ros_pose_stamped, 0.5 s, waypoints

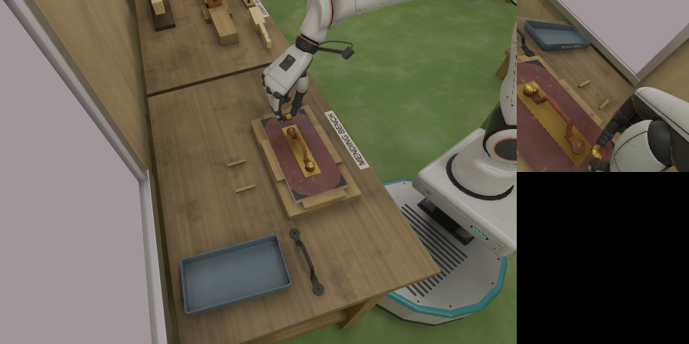R 397 -455 99, 0 1 -100, 100 -3 -1, 8, tips 21 45 176, 22 86 178, 10 62 91, -14 58 81, -31 59 74. Base. Camera 808 81 754, -27 -51 -81, -82 56 -8
pose: {position: {x: 0.3973, y: -0.4545, z: 0.0991}, orientation: {x: -0.716, y: -0.698, z: 0.000, w: 0.004}}
gripper: {position: 0.0079}
thumb: {thumb_x: 0.0213, thumb_y: 0.0447, thumb_z: 0.1764}
index: {index_x: 0.0220, index_y: 0.0863, index_z: 0.1780}
middle: {middle_x: 0.0097, middle_y: 0.0617, middle_z: 0.0911}
ring: {ring_x: -0.0139, ring_y: 0.0582, ring_z: 0.0811}
little: {little_x: -0.0308, little_y: 0.0587, little_z: 0.0736}
base: {forward: 0.0000, left: 0.0000, turn_left: 0.000}

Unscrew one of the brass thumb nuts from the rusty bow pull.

pose: {position: {x: 0.3886, y: -0.4777, z: 0.0711}, orientation: {x: -0.717, y: -0.697, z: 0.000, w: 0.004}}
gripper: {position: 0.0000}
thumb: {thumb_x: 0.0220, thumb_y: 0.0528, thumb_z: 0.1741}
index: {index_x: 0.0233, index_y: 0.0784, index_z: 0.1757}
middle: {middle_x: 0.0097, middle_y: 0.0639, middle_z: 0.0887}
ring: {ring_x: -0.0150, ring_y: 0.0610, ring_z: 0.0796}
little: {little_x: -0.0308, little_y: 0.0598, little_z: 0.0724}
base: {forward: 0.0001, left: 0.0001, turn_left: 0.000}
